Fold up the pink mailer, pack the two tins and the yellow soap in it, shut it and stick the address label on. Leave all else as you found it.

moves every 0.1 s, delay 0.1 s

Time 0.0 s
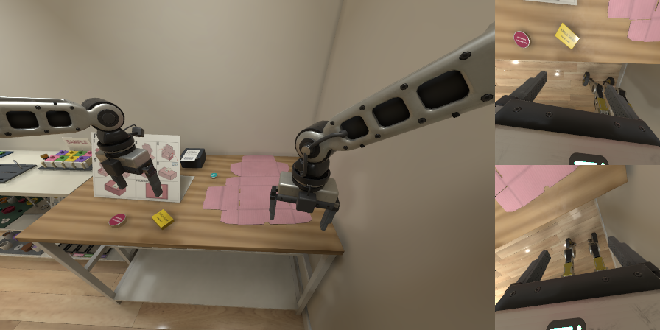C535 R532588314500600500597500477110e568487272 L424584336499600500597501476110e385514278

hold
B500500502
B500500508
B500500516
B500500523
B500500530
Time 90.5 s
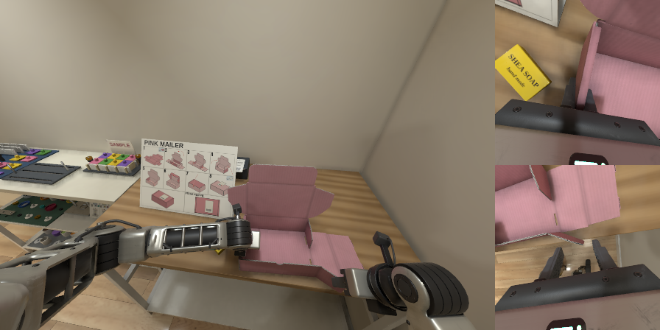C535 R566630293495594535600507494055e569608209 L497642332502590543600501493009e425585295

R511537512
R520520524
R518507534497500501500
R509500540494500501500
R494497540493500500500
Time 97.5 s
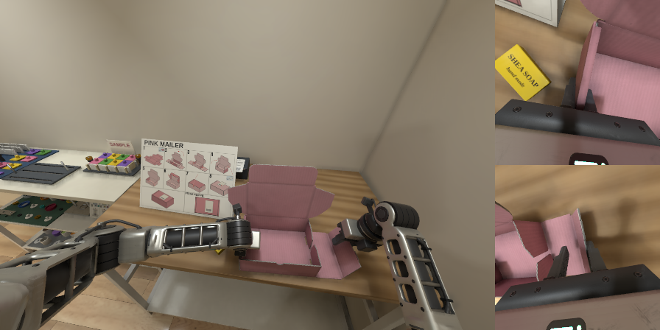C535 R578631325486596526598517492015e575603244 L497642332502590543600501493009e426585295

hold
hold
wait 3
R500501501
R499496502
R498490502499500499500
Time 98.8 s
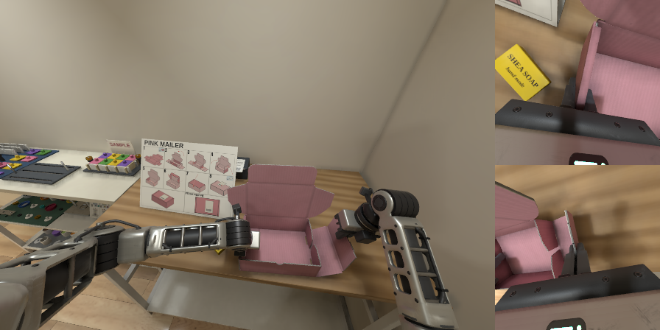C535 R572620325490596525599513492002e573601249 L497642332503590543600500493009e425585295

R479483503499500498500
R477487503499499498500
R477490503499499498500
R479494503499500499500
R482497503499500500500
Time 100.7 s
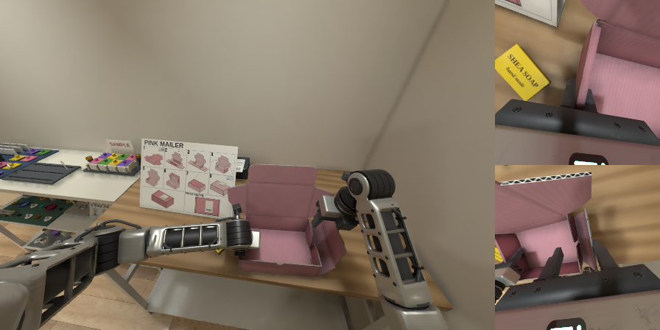C535 R563607326493597524599509492080e577596255 L497642332503590543600500493009e425585295

R545495497498500503500e556480489
R549503496e551480483
R549506497499499502500e547479480
R549507498e540478481
R548506497499500502500e528483484
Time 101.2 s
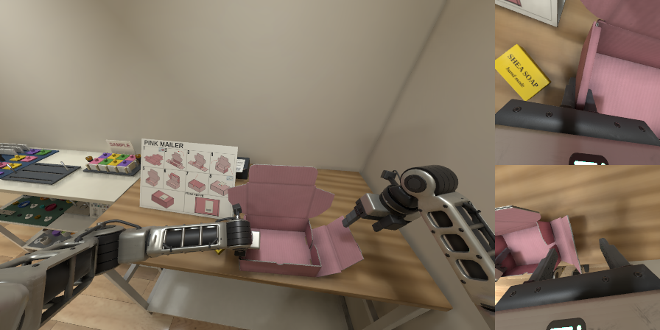C535 R589608324489597522599513493080e604585247 L497642332503590543600500493009e425585295

R534505498e514491490
hold
R502502501
R500501502
R500502502
R498518502499500502500
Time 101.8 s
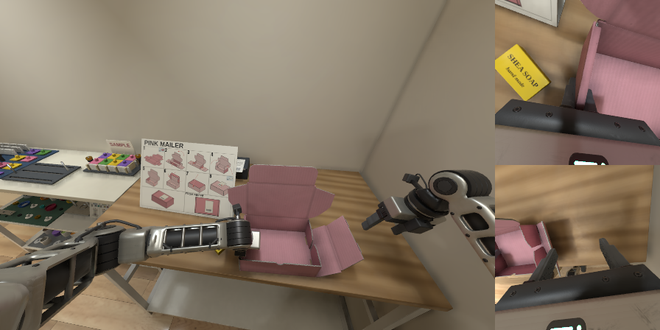C535 R598609323488597522599514493080e607583245 L497642332503590543600500493009e425585295

R496540502498500505500
R484547502498500507500
R469540503500500508500
R470521504502500509500
R480503503503501509500
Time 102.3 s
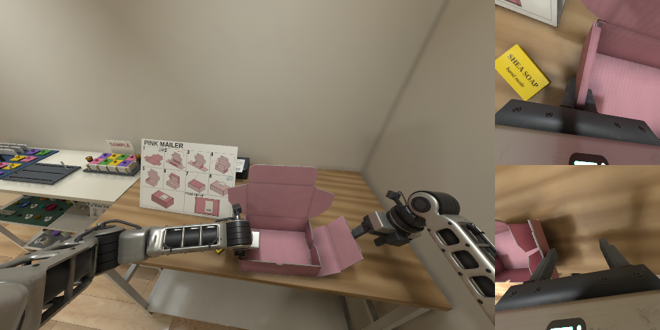C535 R588627324477595521596525493079e601590242 L497642332503590543600500493009e425585295

R480495503504501510500
R475493503504501512500
R472494504505502512500
R470497504505502510500
R470500504504502508500
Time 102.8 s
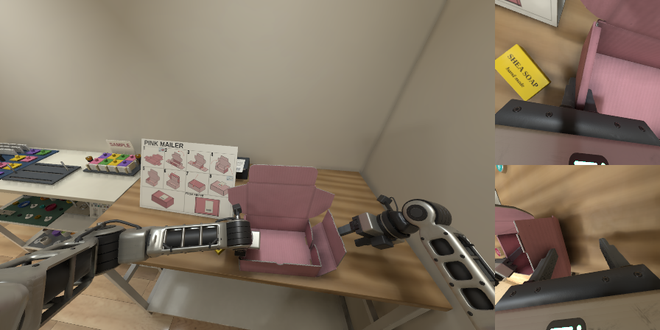C535 R575624325459586529589545493079e597595239 L497642332503590543600500493009e425585295

R471504504504502507500
R473507503504502505500
R476509503504502503500
R484508502
R493505502
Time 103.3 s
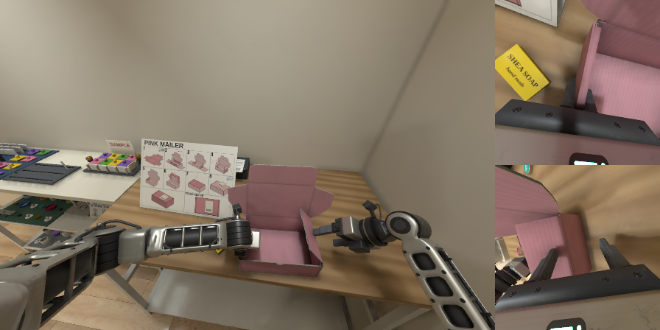C535 R561626326452579538584555493079e590600235 L497642332503590543600500493009e425585295

R497502501500500500500
hold
hold
hold
hold
R496502502500500499466
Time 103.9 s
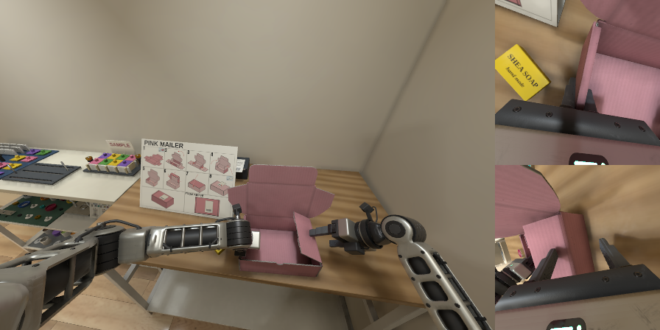C535 R560626326452579539583555493079e590600235 L497642332503590543600500493009e425585295

R493501503501500499500
R489499504501501501500
R489500505501502500500
R485500505502502498500 L498517500
R483501504503502495500
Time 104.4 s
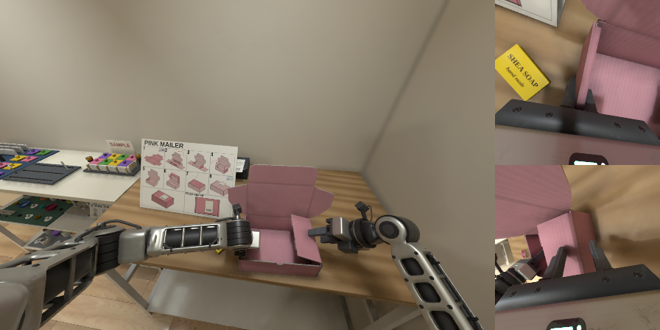C535 R554624327452577542583555493045e587601235 L497642332503590543600500493009e425585295

R488505503503502489500
R495507502502502484500
R497509502501501482500
R497510502500500481500
R498512502499500482500
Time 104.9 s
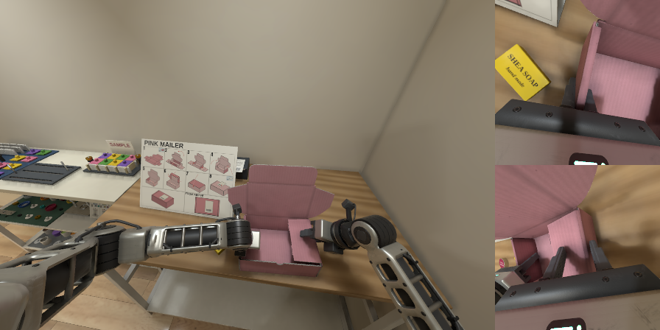C535 R551626327477585547595529493045e584602237 L497642332503590543600500493009e425585295

R498514502498500483500
R499515501498500483500
R500516501498500484500
R503518501498500490500
R506517501498500496500
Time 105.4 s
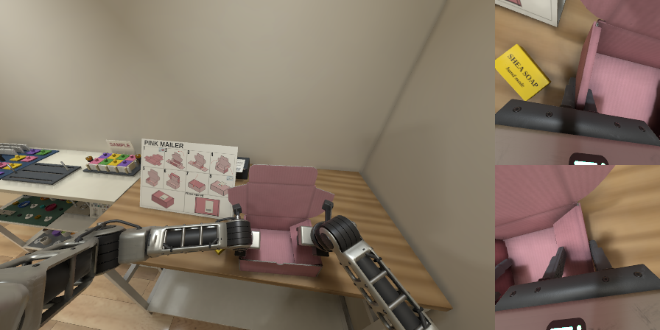C535 R551632327503589546600501492045e581602241 L498642332503590543600500493009e426585295

R506512501
hold
hold
R501501501500500499500
hold
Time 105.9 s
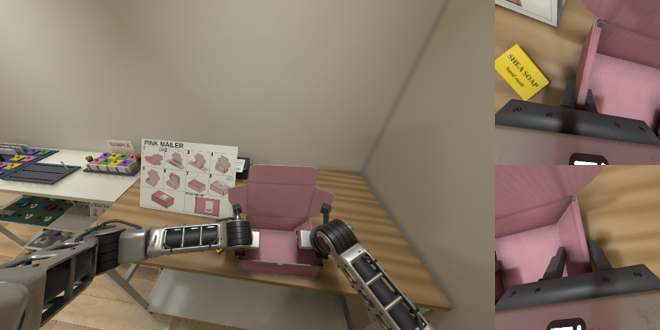C535 R552635327504589545600500492045e582602240 L497642332503590543600500493009e426585295

hold
R506506501500500500463
R510510501
R508509501
R505509501
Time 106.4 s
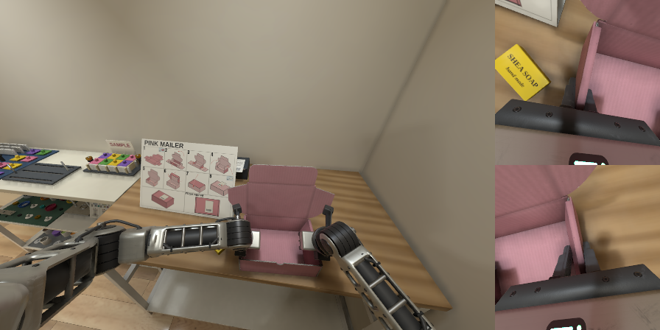C535 R554636327502589546600502492020e583602239 L498642332503590543600500493009e426585295

R505510501
R504510501498500497500
hold
hold
hold
R504506501
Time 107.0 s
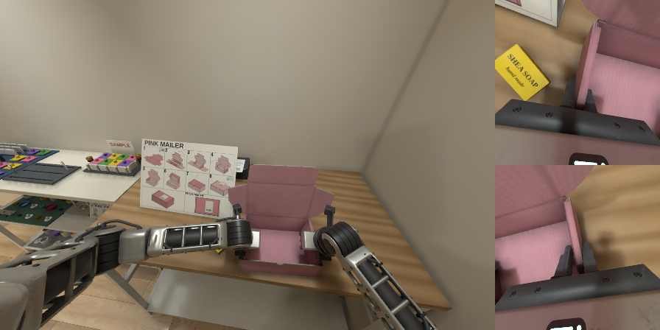C535 R554636328501589546600503492018e583602239 L498642332503590543600500493009e426585295

R504502501
R503501501
R502501501
hold
hold
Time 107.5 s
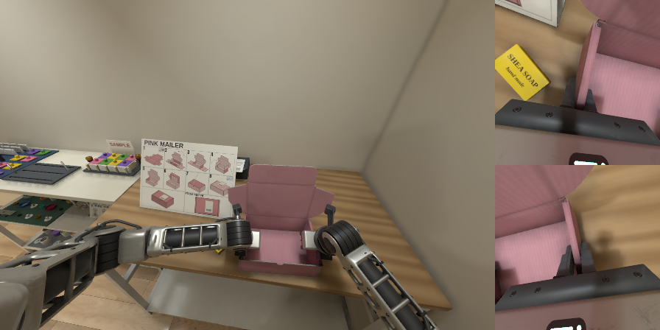C535 R554636327502589545600501492013e583602239 L497642332503590543600500493009e426585295

hold
hold
hold
R501502501500500499510
R501502501500500499506
hold
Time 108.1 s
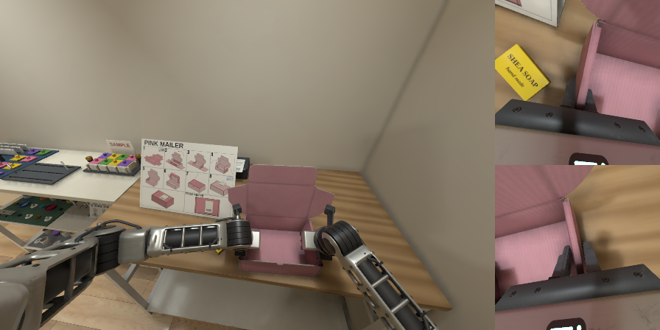C535 R555636327503589546600501492019e583602238 L497642332503590543600500493009e426585295

hold
R501503502
R501507502
R501510501
R501512501
R502511501
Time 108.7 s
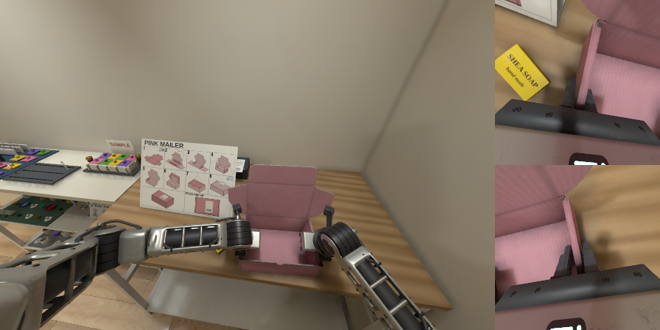C535 R554638327503589546600501492019e583602238 L498642332503590543600500493009e426585295

hold
hold
hold
R502504500499500499489
hold
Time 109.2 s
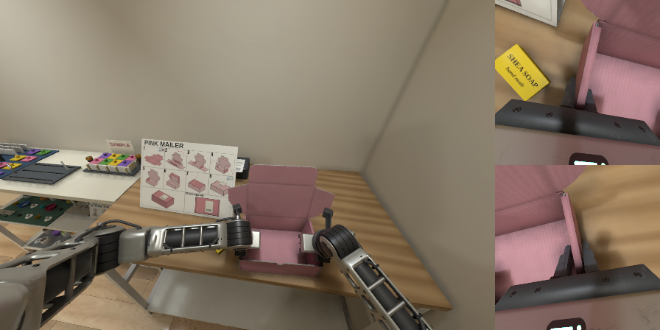C535 R554639327503589546600501492016e583602238 L498642332503590543600500493009e426585295

hold
hold
hold
R499503501
hold
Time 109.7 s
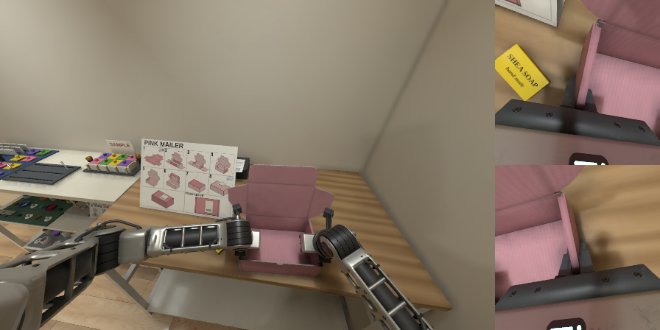C535 R555639327504589546600500492009e583602238 L497642332503590543600500493009e426585295

R499502501
R499501501
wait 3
R499504501
R499507501
R499510501
R499513501
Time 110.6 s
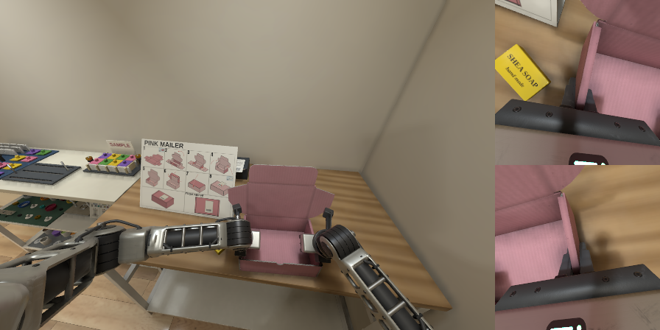C535 R555640328504589546600499492010e583602238 L498642332503590543600500493009e426585295

R499515500
R499516500
R499517500
R499519500
R499520500
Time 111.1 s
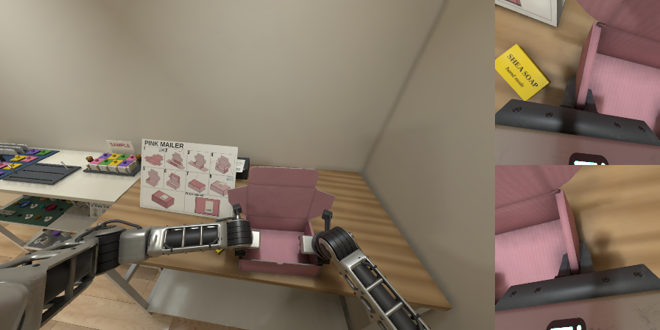C535 R555642328504589546600499492010e582603238 L498642332503590543600500493009e426585295

R499521500
R499521500
hold
hold
hold
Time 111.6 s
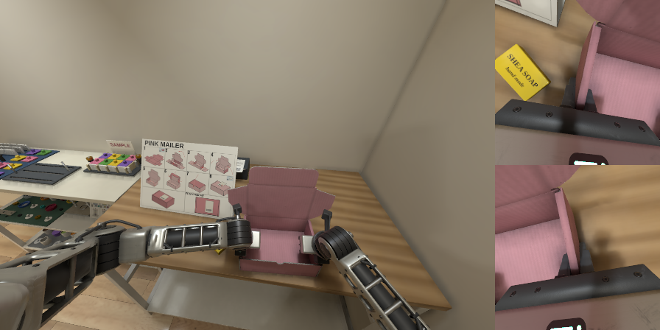C535 R555642328504589545600499492010e582603239 L498642332503590543600500493009e426585296

hold
hold
hold
R499520501500500501503 L498516500503499500521
R499519501 L498514500
R499517501 L499508500501500501500
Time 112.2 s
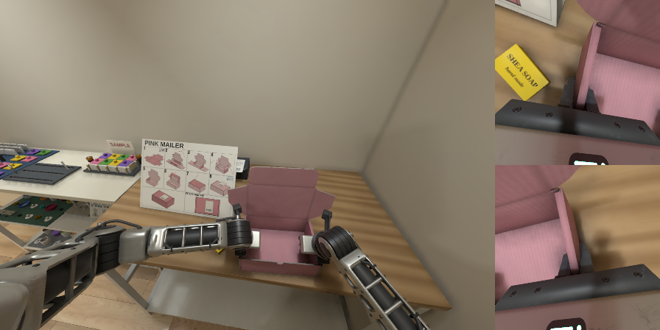C535 R555642328503590544600500492012e582602239 L498642332504590543600499493030e426585295

L499499498500500502500
L500480491
L500462484
L498455481e494490506
L495457483500500498500e491489506
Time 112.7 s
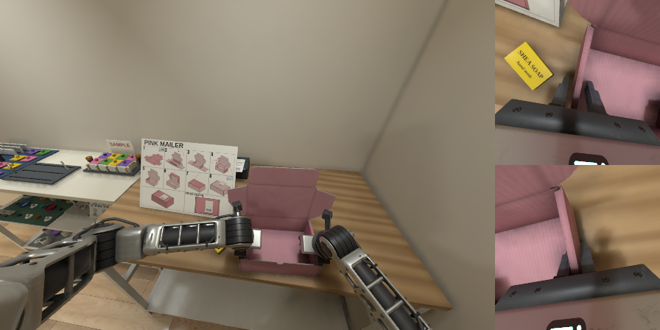C535 R555642327502590544600501493012e582602238 L498630326503590543600500493030e424582297

R500517501 L488471501500499489500e470487496
L480486520501498479500
L475494529501498475500
L475496531501499474500
L475496532501499474500
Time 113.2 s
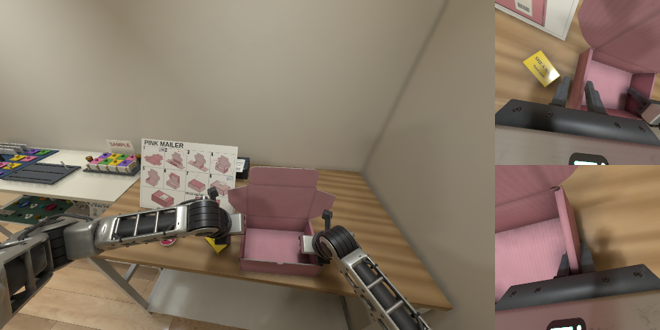C535 R555642327502590544600501493013e582602238 L488618331530584545595469495030e400572287

L475495533501499474500
L477495535501499475500
L481495537502499477500
L493496543502499485500
L508498546501499493500
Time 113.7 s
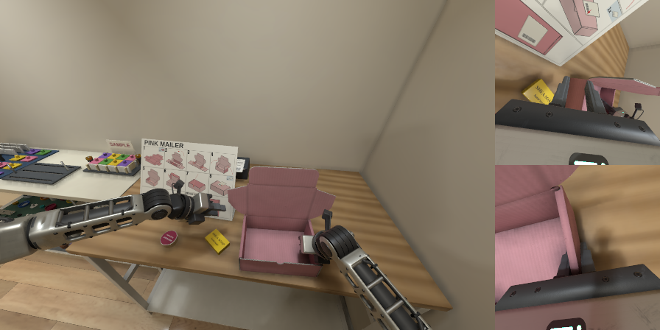C535 R555642327502590544600501493012e582602238 L476615349562562548573431495030e389562281

L523500530e521512522
L528502508
L518502485499501502500
L505502467498502505500
L502503461498502511500
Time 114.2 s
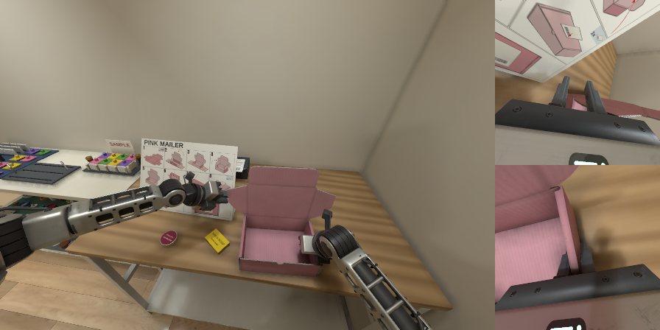C535 R555642327502590543600501493012e582602238 L485614354564561547571430494030e394566284

L508502462498503517500
L514501469498503522500
L518499478498502525500
L522498487499501526500
L525497493501501526500
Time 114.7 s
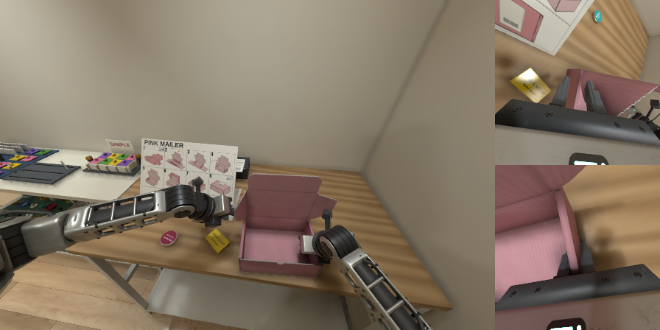C535 R555642327502590543600501493012e583602238 L491614338538582543592461493029e405571292

L526496499503501525500
L526495504505500524500
L526496509506501517500
L523499513505501508500e532496513
R501517501 L518501517504501502500
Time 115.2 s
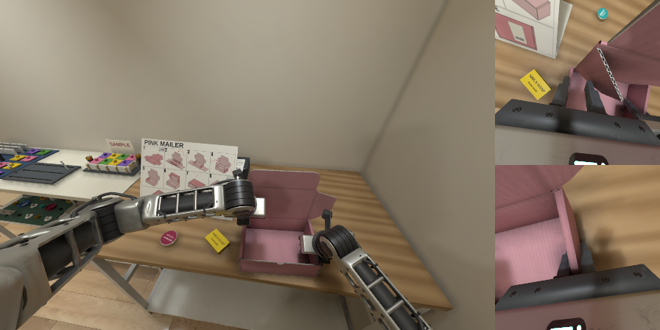C535 R554642327502590544600501493012e582602238 L503611339504586551600499493029e431573306

L515501519503501500500
L510502513502500500500
L504501506
hold
hold
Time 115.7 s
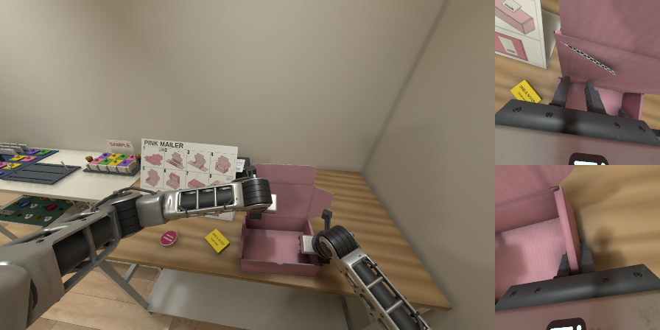C535 R555642327502590544600501493012e582602238 L508611345504584554600501492030e435573307

hold
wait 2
L500503503
L500503504
hold
L501502503
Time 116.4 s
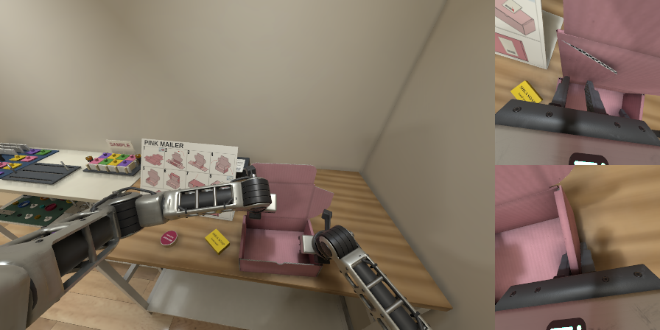C535 R555642327502590543600501493012e582602238 L508611345504584554600501492030e435573307

hold
hold
R501517501502501499488 L489502488497500499500
L478503475494500498500
L476507468493500497500
L481513465493500498500e476505488
